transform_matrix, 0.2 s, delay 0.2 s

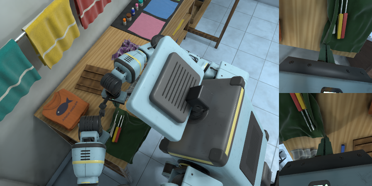R 526 9 850, 0 0 -100, 99 10 0, 3. L 510 205 858, 1 0 -100, -100 9 -1, 2. Base. Camera 217 372 1811, 21 -43 -88, -91 -41 -2
right matrix: -0.102 0.995 -0.004 0.526 0.995 0.102 -0.003 0.009 -0.003 -0.004 -1.000 0.850; gripper: 0.003
left matrix: -0.093 -0.996 0.007 0.510 -0.996 0.093 -0.003 0.205 0.003 -0.007 -1.000 0.858; gripper: 0.002
base: 0.000 0.000 0.000

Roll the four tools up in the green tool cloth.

right matrix: -0.070 0.998 -0.003 0.530 0.998 0.070 -0.003 0.007 -0.003 -0.004 -1.000 0.851; gripper: 0.005
left matrix: -0.092 -0.996 0.006 0.517 -0.996 0.092 -0.003 0.206 0.002 -0.007 -1.000 0.858; gripper: 0.004
